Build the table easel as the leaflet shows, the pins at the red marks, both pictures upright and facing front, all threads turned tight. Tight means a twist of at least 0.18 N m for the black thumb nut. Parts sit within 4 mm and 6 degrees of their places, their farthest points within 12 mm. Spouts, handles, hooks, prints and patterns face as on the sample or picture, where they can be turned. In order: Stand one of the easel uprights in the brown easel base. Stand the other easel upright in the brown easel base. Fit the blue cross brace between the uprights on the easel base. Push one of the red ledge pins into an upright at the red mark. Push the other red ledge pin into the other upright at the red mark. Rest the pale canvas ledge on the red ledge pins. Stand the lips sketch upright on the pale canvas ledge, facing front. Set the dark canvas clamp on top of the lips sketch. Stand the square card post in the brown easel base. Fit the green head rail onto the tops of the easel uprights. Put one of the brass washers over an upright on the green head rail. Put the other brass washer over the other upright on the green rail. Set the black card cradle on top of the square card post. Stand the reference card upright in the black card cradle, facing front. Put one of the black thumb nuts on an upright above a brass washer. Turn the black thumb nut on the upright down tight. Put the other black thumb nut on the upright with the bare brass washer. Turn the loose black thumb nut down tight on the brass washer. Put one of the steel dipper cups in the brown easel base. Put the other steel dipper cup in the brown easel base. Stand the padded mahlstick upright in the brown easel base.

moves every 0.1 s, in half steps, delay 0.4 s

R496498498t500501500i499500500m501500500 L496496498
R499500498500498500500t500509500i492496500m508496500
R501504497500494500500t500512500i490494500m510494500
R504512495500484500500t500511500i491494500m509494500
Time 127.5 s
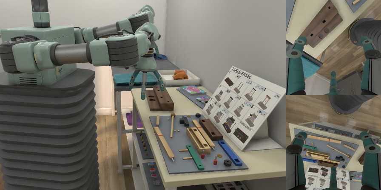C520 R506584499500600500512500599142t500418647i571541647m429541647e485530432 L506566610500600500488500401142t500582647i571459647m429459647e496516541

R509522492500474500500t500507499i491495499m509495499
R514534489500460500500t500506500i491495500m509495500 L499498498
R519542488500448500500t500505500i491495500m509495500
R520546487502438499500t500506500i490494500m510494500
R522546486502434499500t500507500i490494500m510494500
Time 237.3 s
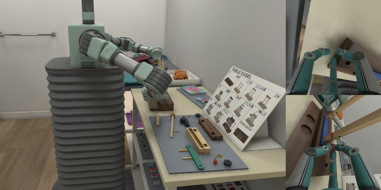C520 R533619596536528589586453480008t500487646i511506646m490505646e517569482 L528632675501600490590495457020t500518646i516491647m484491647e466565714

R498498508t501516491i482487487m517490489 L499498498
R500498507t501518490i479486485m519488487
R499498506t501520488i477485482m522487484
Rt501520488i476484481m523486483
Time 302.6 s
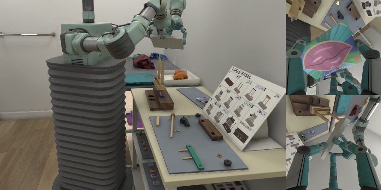C520 R530528569522557579516418555037t500473647i523513646m477513646e479532477 L542542588484582445596501472130t500568649i566463648m434463647e533535673

Lt500483502i439517496m561517497
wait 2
Lt500484502i439516496
Lm561516497
Li438516496
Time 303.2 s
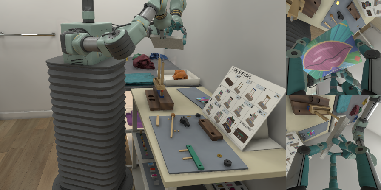C520 R530528569523557579516418555037t500473647i523513646m477513646e480532477 L542542588484582445596500472130t500568649i566463648m434463647e533535673

R496498500 Lt500485502m562516497
hold
hold
R497498499
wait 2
R494508516498502501500
R490520533499504503500
R492532550
R499538555
R504534552 Lt500486501
R505528542
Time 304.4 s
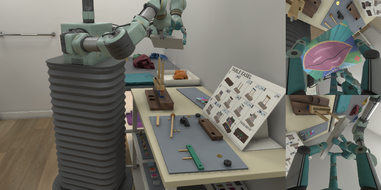C520 R530529570523557579517418555037t500473647i523513646m477513646e480532477 L542542587484582445596500472130t500568650i566463648m434462647e533535673

R503516524
R500506512
hold
hold
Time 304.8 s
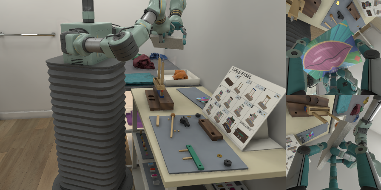C520 R530534578523558578518418555037t500473647i523513646m477513646e483534480 L542542588484582445596500472130t500568650i566463648m434463647e533535673

Li437516495
hold
Rt500508500i493496500m507496500
Rt500512500i490494500m510494500
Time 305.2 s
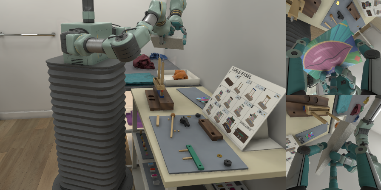C520 R531536581523558578518418555037t500473647i523513646m477513646e485535482 L542542588484582445596500472130t500568649i566463648m434463647e533535673

Rt500512500i490494500m510494500
Rt500502498i496497497m504497497
Rt500513491i483489488m516489488
Rt500524484i472482477m528482477
Rt500529481i472481475m528481475 Lm563517496
Rt500529481i481481482m519481482
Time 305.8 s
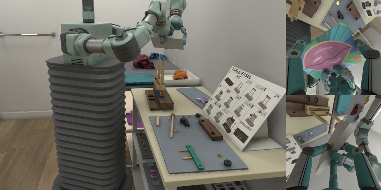C520 R531536581523558578518418555021t500482647i516510647m484510647e485535482 L542542588484582445596500472130t500568649i566463648m434462647e533535673

Rt500531480i480480481m520480482
Ri481479481m519479482
hold
hold
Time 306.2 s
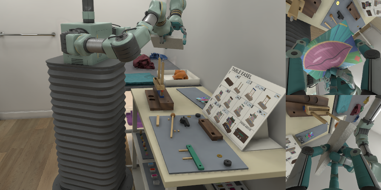C520 R531536581523558578518418555008t500483645i505508642m495508642e485535482 L542542587484582445596500472130t500568649i565462648m433462647e533535673

Rt500530480i482478481m518478481 Lt500493501i467512503m533511504
Lt500499500i500500501m500500501
Ri483478482m517478482 Lt500501500i501499500m499499500
Lt500502500i502498500m499498500
Ri484477482m516478483 Lt500504501i502498500m499498500
Lt500508500i504497499m497497499
Ri485477483m515477484 Lt500509498m497497498
Lt500507497i501499499
Lt500505498m501500500
Rt500532479i486477484m513477484
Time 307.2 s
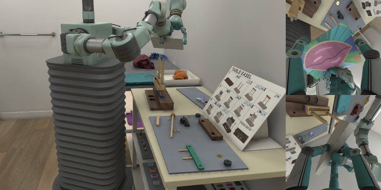C520 R531536581523558578518418555008t500482645i506507642m495508642e485535482 L542542588484582445596501472140t500573650i569460647m429460647e533535673

Lt500501499
Li501500500
Rt500532478i488476484m512477485
hold
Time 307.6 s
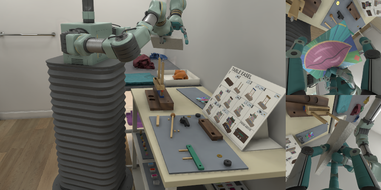C520 R531536581523558578518418555008t500482645i506507642m495507642e485535482 L542542588484582445596501472142t500582647i571459646m427458645e533535673

Ri489476485m511476485
hold
Rm510476486 L498490504
Rt500533477i490476486m509476486 L501476513
L502456537502502496500
L501438568508508490500
L492446600515528479500
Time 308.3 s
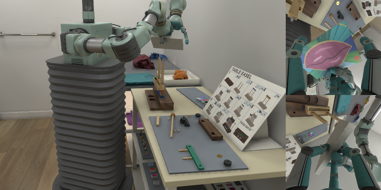C520 R531536581523558578518418555008t500481645i506506642m494507642e485535482 L542542588484582445596501472142t500582646i572459646m428459646e533535673

Ri491476486m508476487 L482476625521554463500
Rt500531481i476483476m524483476 L475518637524580452500
L470554640528598447500
L467576635528606451500
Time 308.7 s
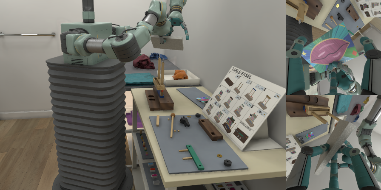C520 R531536580523558578518418555008t500481645i506506642m494506642e485535482 L543535594485584447595498470142t500582646i572459646m428459646e532530676

L464590627530606457500
L461596622528604466500
L455600619528598470500
L448600616527592476500
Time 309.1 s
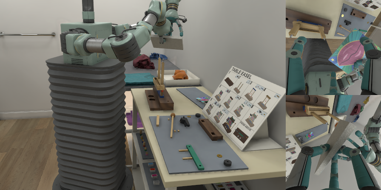C520 R531536581523558578518418555008t500482645i505507642m495507642e485535482 L540539616489593464572482432142t500582646i572459646m428459646e524522690

L443598612526584481500
L441590601523572488500
L445578589518558491500
L453560568513540494500
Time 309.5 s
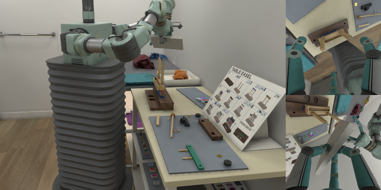C520 R531536581523558578518418555008t500482645i505507642m495507642e485535482 L534555637494599484519486403142t500582646i572459646m428459646e514523705

L466540548
L477522527504510500500
hold
hold
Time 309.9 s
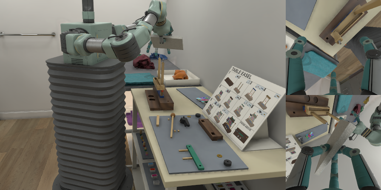C520 R531536581523558578518418555008t500482645i505507642m495507642e485535482 L526570655499600498479497402142t500582646i572459646m428459646e503528718

hold
L497498499
hold
hold
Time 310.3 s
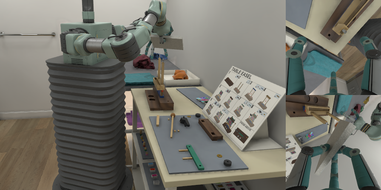C520 R531536581523558578518418555008t500482645i505507642m495507642e485536482 L523574660500600500472500404142t500582646i572459646m428459646e496531723

B499499503
B498498510
L496496498 B497496518
B495495526
B494493533
B492492540
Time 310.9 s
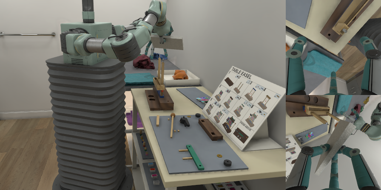C520 R531536581523558578518418555008t500482645i505507642m495507642e485535482 L522574660499600500473500404142t500582646i572459646m428459646e496531723

B492490547
B490489554
B489488560
B488486566
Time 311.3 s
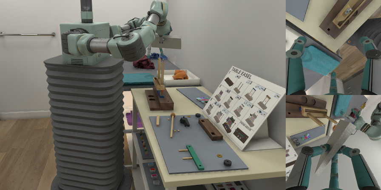C520 R530536588517558580514418556008t500482645i505507642m495507642e490535485 L515574666499600500480500402142t500582646i572459646m428459646e485531726

B487485571
B487484576
B486483580
B485482584
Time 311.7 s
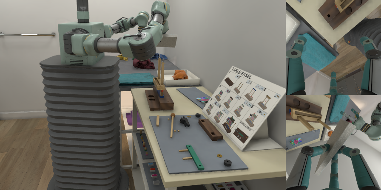C520 R525536601505558581505418558008t500482645i505507642m495507642e501535493 L498574676499600500495500400142t500582646i572459646m428459646e462531731

B484482587
B484481590
B484480592
B484480593
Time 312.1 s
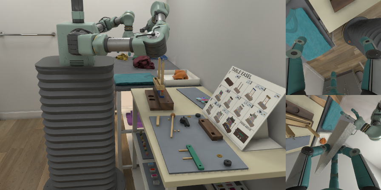C520 R515536618487558581493418557008t500482645i505507642m495507642e514535507 L473574686499600500517500401142t500582646i572459646m428459646e427531731

B484481592
B484480592
B484480592
B484480591
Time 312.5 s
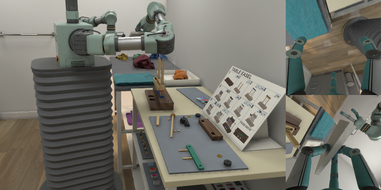C520 R499536634468558575479418554008t500482645i505507642m495507642e525536526 L442574690499600500540500409142t500582646i572459646m428459646e387531723

B485482588
B485482585
B486483582
B486483578
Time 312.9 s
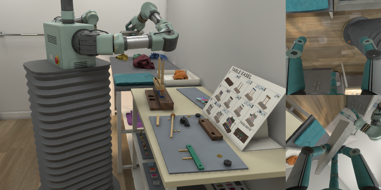C520 R479536647450558564466418547008t500482645i505507642m495507642e532536549 L410574686500600499562500422142t500582646i572459646m428459646e348531704

B487485573
B488486568
B489487563
B490488557
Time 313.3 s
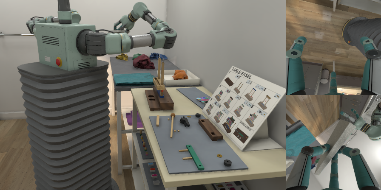C520 R459536653436558551456418538008t500482645i505507642m495507642e533536571 L382574675500600499579500438142t500582646i572459646m428459646e317531678

B491489550
B492491543
B493493536
B494495529
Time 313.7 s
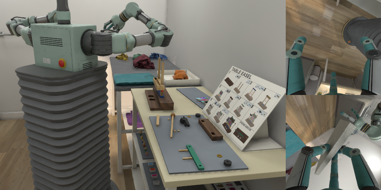C520 R442536655428558538450418529008t500482645i505507642m495507642e530536588 L363574663500600499589500454142t500582646i572459646m428459646e298531652

B496496521
B498497514
hold
hold
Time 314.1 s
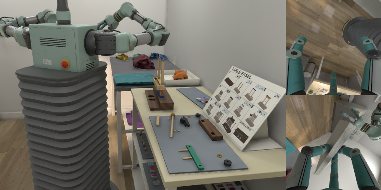C520 R431536654424558530447418523008t500482645i505507642m495507642e526536599 L352574653500600499593500464142t500582646i572459646m428459646e288531634

hold
hold
hold
R518496491502500499500
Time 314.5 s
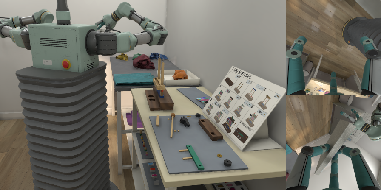C520 R428536654423558527446418521008t500482645i505507642m495507642e524536603 L349574650500600499595500467142t500582646i572459646m428459646e285531627

R544494487505502497500
R585492477510502496500
R620490469513504494500
R646492462516504492500
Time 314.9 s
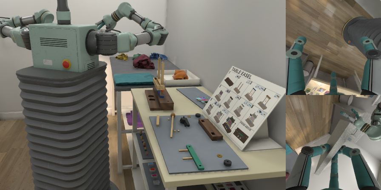C520 R428536654423558527446418521008t500482645i505507642m495507642e524535603 L349574650500600499595500467142t500582646i572459646m428459646e285531627

R657492457517504487500
R661494455518504479500
R661496455518506472500
R658502454516506466500
